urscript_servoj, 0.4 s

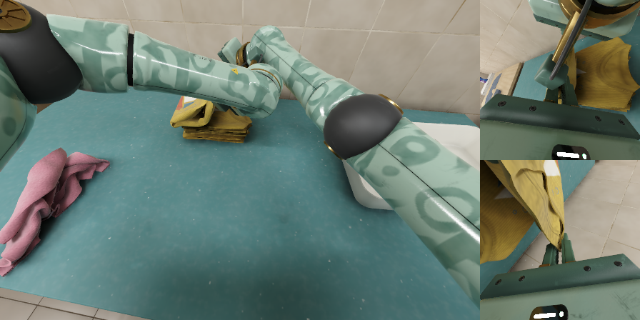R joints 101 -10 -51 19 91 -49 -134, 825 61 156, 60 62 -51, 4 61 79, 8. L joints 124 0 -117 81 88 -113 94, 696 66 159, 77 47 -42, -4 -63 -78, 8. Torso joints 170. Base. Head 0 49. Camera 225 0 418, 66 0 -75, 0 -100 0
servoj([1.7566, -0.1685, -0.8982, 0.3357, 1.5945, -0.8531, -2.3325]) # right
rq_move(237) # right
servoj([2.1662, 0.0061, -2.0357, 1.4185, 1.5306, -1.9731, 1.6377]) # left
rq_move(237) # left
set_torso([0.170])
set_base([0.000, 0.000, 0.0000])
set_head([-0.0007, 0.8508])

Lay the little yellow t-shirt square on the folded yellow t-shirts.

servoj([1.7164, -0.1051, -0.9018, 0.4463, 1.5852, -0.8648, -2.2830]) # right
rq_move(242) # right
servoj([2.1531, -0.0330, -2.0392, 1.3819, 1.5339, -1.9872, 1.6388]) # left
rq_move(242) # left
set_base([0.000, 0.000, 0.0001])
set_head([-0.0019, 0.8513])
